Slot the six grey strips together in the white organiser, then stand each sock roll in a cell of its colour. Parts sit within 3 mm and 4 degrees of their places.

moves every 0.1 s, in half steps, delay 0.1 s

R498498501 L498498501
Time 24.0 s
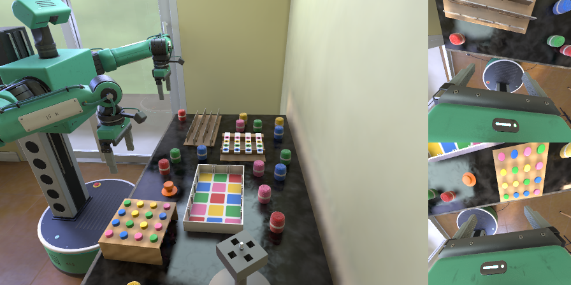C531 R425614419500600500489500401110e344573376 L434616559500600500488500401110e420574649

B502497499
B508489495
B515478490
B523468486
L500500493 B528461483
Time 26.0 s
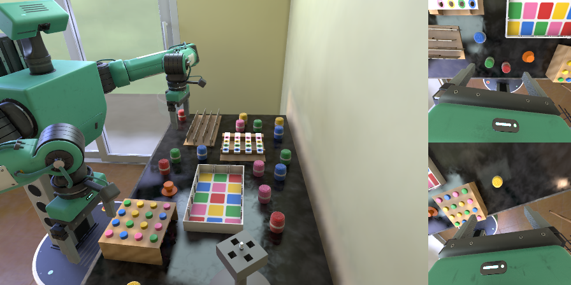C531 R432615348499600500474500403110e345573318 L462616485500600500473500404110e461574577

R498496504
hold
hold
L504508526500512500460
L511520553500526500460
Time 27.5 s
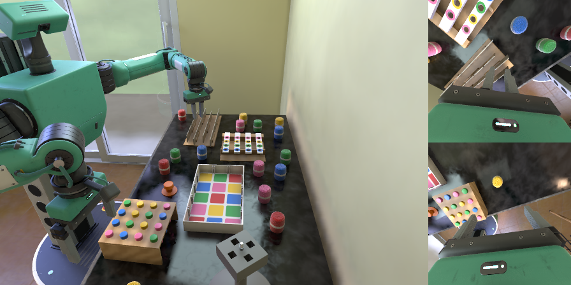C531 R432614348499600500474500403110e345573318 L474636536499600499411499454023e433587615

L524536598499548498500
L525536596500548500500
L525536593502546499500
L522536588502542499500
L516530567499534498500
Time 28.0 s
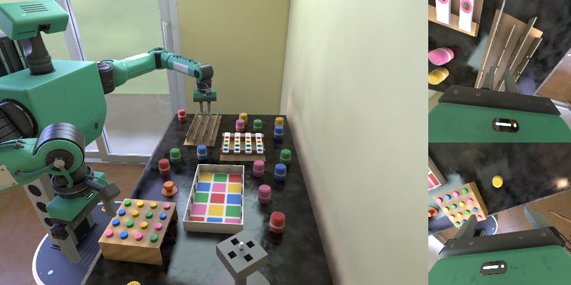C531 R432614349499600500474500403110e345573318 L481646562499600500400499497023e416589626

L509526543499524498500
L504528522502512499500
L503530510502504499500
L501518504
hold
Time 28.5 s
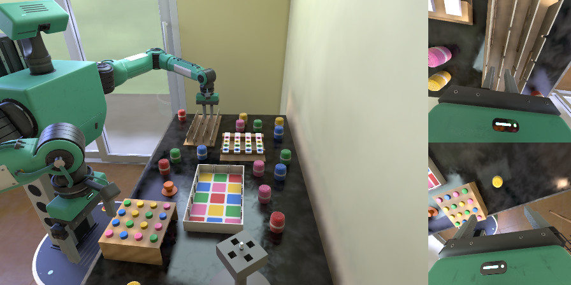C531 R432614349499600500474500403110e345573318 L483654571499600500401499512023e411589628

hold
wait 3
L497496500
hold
hold
L497498500
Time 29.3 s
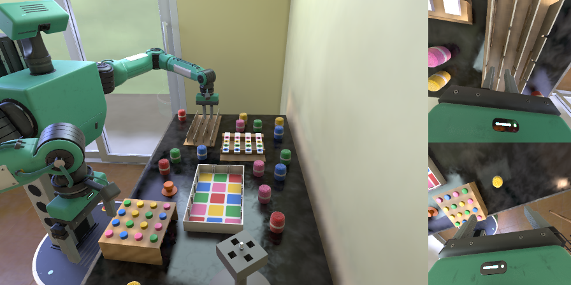C531 R432614349499600500474500403110e345573318 L483654571500600500401500512023e411589628

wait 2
L496514501
L492528503
L492534503
L494534502
L497534500
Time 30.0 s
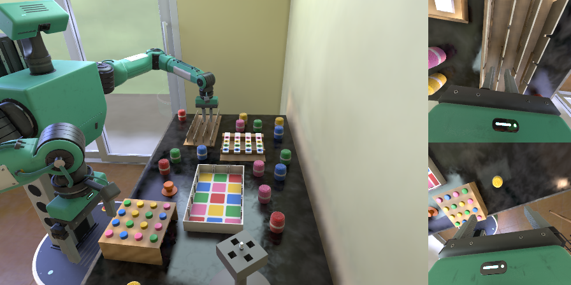C531 R432614349499600500474500403110e345573318 L482659572500600500401500512023e411590629

L499528498
L497516500
hold
hold
L500498500500500500477
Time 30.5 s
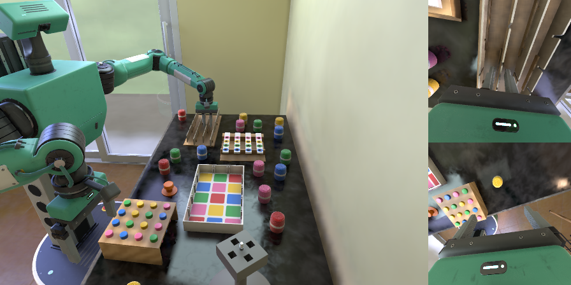C531 R432614349499600500474500403110e345573318 L481666572500600500401500512023e411591628

hold
hold
hold
L497494500
L497472500
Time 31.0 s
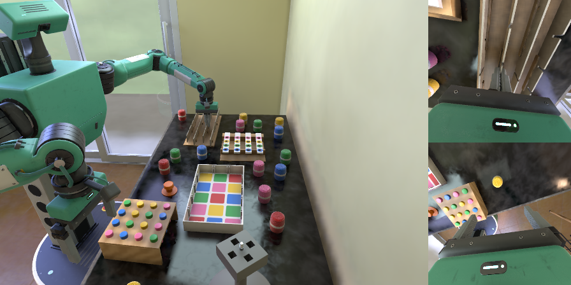C531 R432614349499600500474500403110e345573318 L481666572500600500401500512002e412591628

L499444498
L499426496
L500420490e506488501
L504430468e525490490
L507446441e545496477
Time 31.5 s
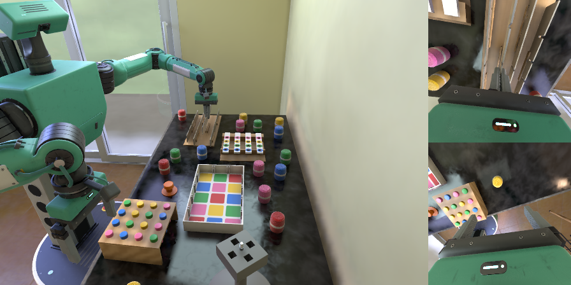C531 R432614349499600500474499403110e345573318 L482651570500600500401500512002e411589629

L511470416e564502466
L513488402e578502454
L514498396
L514498396
L512498397500498500500
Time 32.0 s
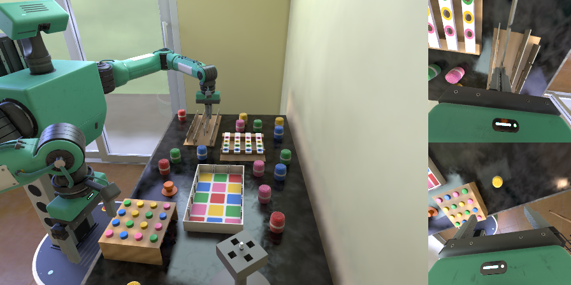C531 R432614349499600500474499403110e345573318 L485644550499600500401499512002e428589619

L513498395
L512498397e568500431
L511498396e567496425
L514498396
L514498396
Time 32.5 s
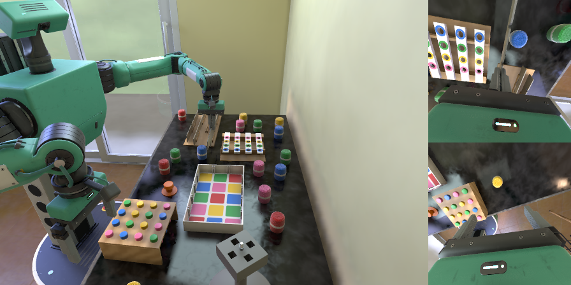C531 R432614348499600500474499403110e345573318 L490644522499600500401499511002e448589600

L514496396499498498500
L512498397
L514498396
L514498396e539498400
L512498397e533496399
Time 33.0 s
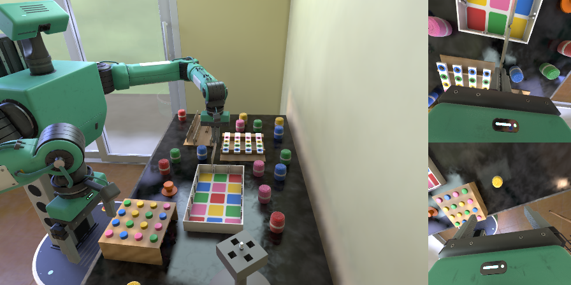C531 R432614348499600500474500403110e345573318 L495644490499600500400499510002e462591576

L514498396e526498402
L513498399e521504399
L513496399499498498500e515500395
L513498399e508502395
L514496403e502498400
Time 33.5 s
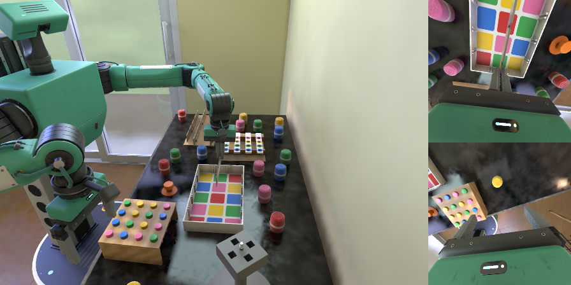C531 R432614348499600500474500403110e345573318 L499644463499600500400499510002e469590548

L512500415e498500405
L510508431e493506426
L508516453
L505528469
L501536484
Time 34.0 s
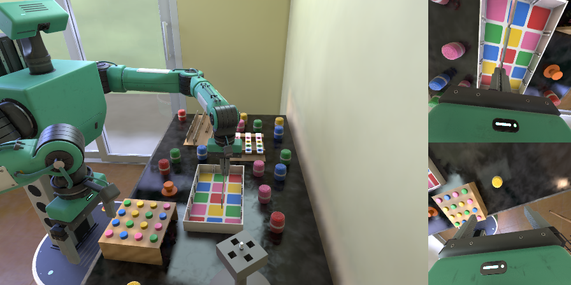C531 R432614348499600500474500403110e345573318 L503646439499600500400499509002e469591525

L499534496
L500518503
hold
hold
L498498501
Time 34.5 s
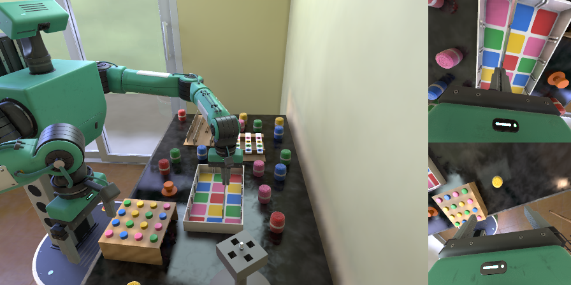C531 R432614348499600500474500403110e345573318 L503653437499600500400500509002e469594522

hold
L497502502
L496510505
L496514505497500500500
L498506504497498500500
L500502503
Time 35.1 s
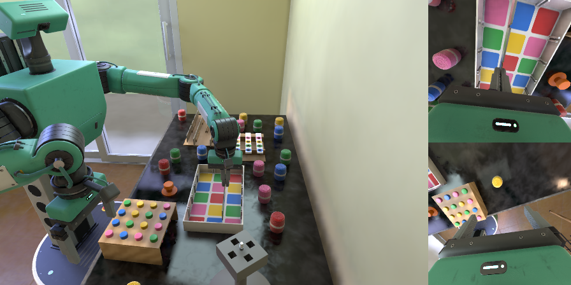C531 R432614348499600500474500403110e345573318 L503655437499600499400500509002e468596523

L498504501500500500500
L497504502500502500500
hold
L500498503
hold
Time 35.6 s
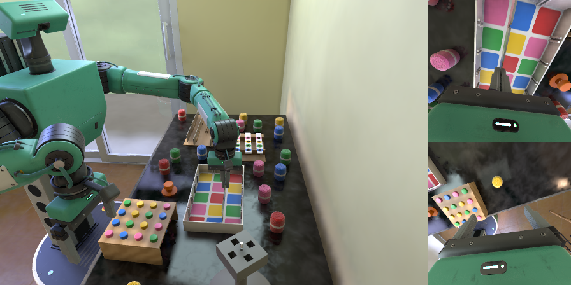C531 R432614348499600500474500403110e345573318 L503656437500600499400500509002e468597523

hold
hold
hold
L498498504
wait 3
L500498503500498500500
hold
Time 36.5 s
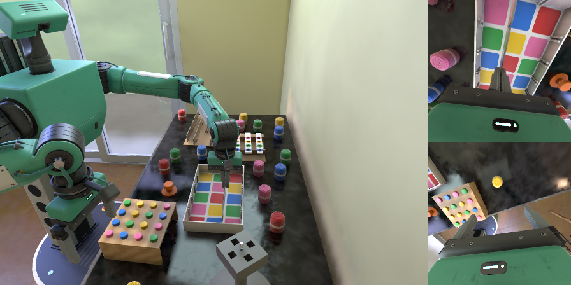C531 R432614348499600500474500403110e345573318 L503657437500600499400500509002e468597524

hold
L497498502500502500500
hold
L500498503
hold
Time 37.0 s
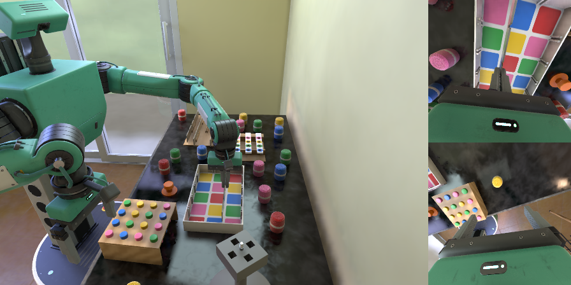C531 R432614348499600500474500403110e345573318 L503657437499600499400500509002e468597524

hold
hold
L498496501499498498500
hold
L498498501500502500500
hold
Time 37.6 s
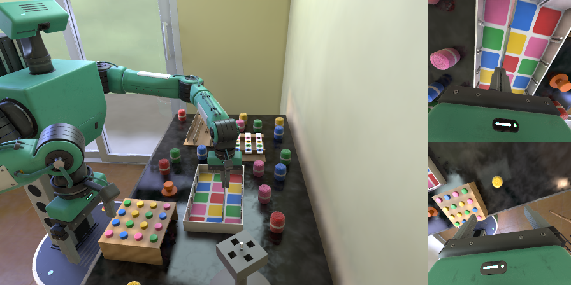C531 R432614348499600500474500403110e345573318 L503656437500600498400500508002e469597524

hold
hold
L500500503
L500504503
L500508503
L498510504
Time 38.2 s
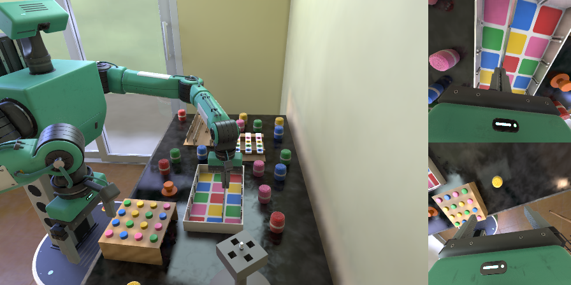C531 R432614348499600500474500403110e345573318 L503657437500600499400500509002e468597523

L497510502
L498510501
L498508501
hold
hold
